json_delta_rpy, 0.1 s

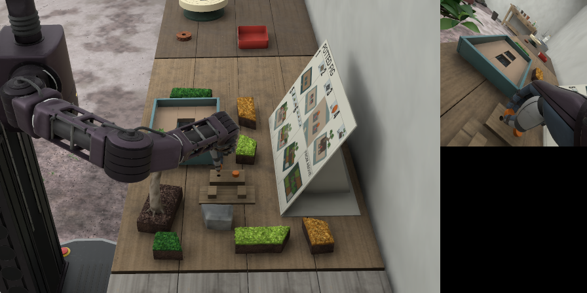R 482 -77 56, 0 0 -100, 1 100 0, 10, tips 13 28 104, 20 50 105, 5 52 105, -8 35 48, -18 35 43. Base. Camera 496 -1222 957, 0 80 -59, 100 -1 -2

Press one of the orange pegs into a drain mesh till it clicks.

{"arm": {"position": {"x": -2.2, "y": 11.9, "z": 7.5}, "rotation": {"roll": 0.0, "pitch": 0.0, "yaw": -2.1}, "grip": 0.00}}
